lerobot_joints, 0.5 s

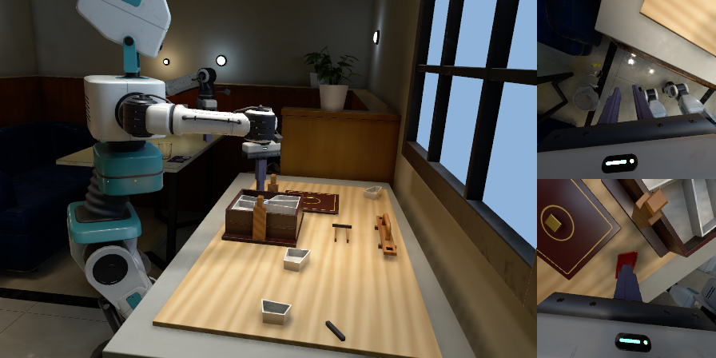R joints 87 26 -91 92 -93 88 -28, 475 -92 71, 0 0 -100, -100 -7 0, 0. L joints 84 62 -67 113 -86 108 49, 407 294 183, 1 0 -100, -5 -100 0, 28. Torso joints 353. Base. Camera -151 -1390 519, 43 86 -27, 90 -44 4
{"right_j1.pos": 86.9, "right_j2.pos": 25.9, "right_j3.pos": -90.8, "right_j4.pos": 92.2, "right_j5.pos": -92.7, "right_j6.pos": 88.0, "right_j7.pos": -27.5, "right_grip.pos": 0, "left_j1.pos": 84.2, "left_j2.pos": 61.6, "left_j3.pos": -66.7, "left_j4.pos": 113.3, "left_j5.pos": -85.6, "left_j6.pos": 107.6, "left_j7.pos": 48.9, "left_grip.pos": 22, "t1.pos": 353.0, "forward.pos": 0.0, "left.pos": 0.0, "turn_left.pos": 0.0}

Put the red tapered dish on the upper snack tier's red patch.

{"right_j1.pos": 85.9, "right_j2.pos": 25.5, "right_j3.pos": -91.2, "right_j4.pos": 91.4, "right_j5.pos": -93.6, "right_j6.pos": 86.9, "right_j7.pos": -27.0, "right_grip.pos": 0, "left_j1.pos": 84.2, "left_j2.pos": 61.6, "left_j3.pos": -66.7, "left_j4.pos": 113.2, "left_j5.pos": -85.6, "left_j6.pos": 107.6, "left_j7.pos": 48.8, "left_grip.pos": 22, "t1.pos": 353.0, "forward.pos": 0.0, "left.pos": 0.0, "turn_left.pos": 0.0}
